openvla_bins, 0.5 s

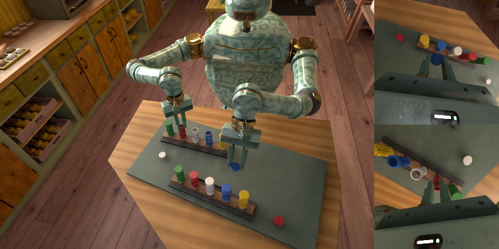R -23 4 928, 17 78 60, -93 32 -17, 15. L 153 124 718, -8 94 33, -93 -20 31, 27. Base. Camera 808, -11 -67 -74

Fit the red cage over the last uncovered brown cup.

128 130 130 128 128 128 35 128 128 128 128 128 128 46 128 128 128
